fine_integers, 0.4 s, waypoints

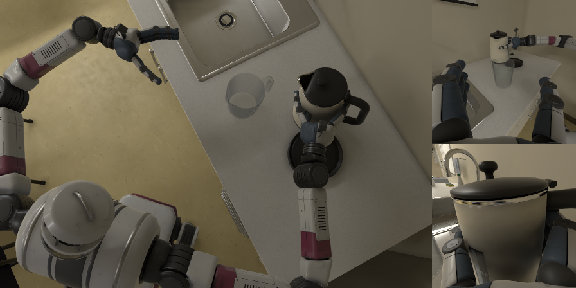R 699 -488 194, 99 9 -7, 10 -98 18, 123, tips 0 -73 145, 23 65 147, 0 68 147, -23 72 147. L 673 -16 226, 0 -100 -9, -100 1 -7, 126, tips 0 76 145, 23 -74 146, 0 -74 147, -23 -74 147. Camera 288 -296 1135, 20 6 -98, 31 -95 0
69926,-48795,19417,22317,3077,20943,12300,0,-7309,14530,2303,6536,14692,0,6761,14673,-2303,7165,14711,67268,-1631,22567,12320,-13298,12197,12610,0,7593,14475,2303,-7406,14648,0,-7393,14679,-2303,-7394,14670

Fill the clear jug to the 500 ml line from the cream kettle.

66471,-45424,20905,20830,5053,20010,10779,0,-4415,15169,2303,4574,14993,0,4442,15041,-2303,5967,15104,67108,-1514,22714,12306,-13302,12227,12610,0,7612,14469,2303,-7388,14624,0,-7386,14685,-2303,-7387,14676
